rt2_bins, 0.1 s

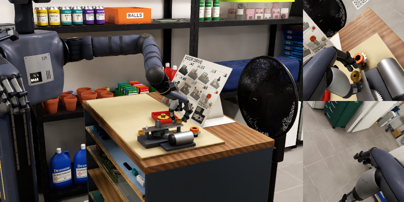R 454 -353 306, 0 0 -100, 100 0 0, 96, tips 15 -12 123, 21 106 124, 4 106 125, -13 107 122, -28 104 102. L 587 307 96, 1 0 -100, -44 -90 -1, 32, tips 15 -23 124, 24 -70 125, 6 -70 125, -10 -40 66, -21 -39 60. Base. Camera 1283 -882 590, -55 78 -29, 82 58 0

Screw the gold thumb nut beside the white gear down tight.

0 128 128 128 128 128 128 0 128 128 128 128 128 128 128 128 128 128 128 128 128 128 128 128 128 128 127 128 152 204 128 124 128 128 130 128 128 132 128 128 128 128 128 128 128 128 128 128
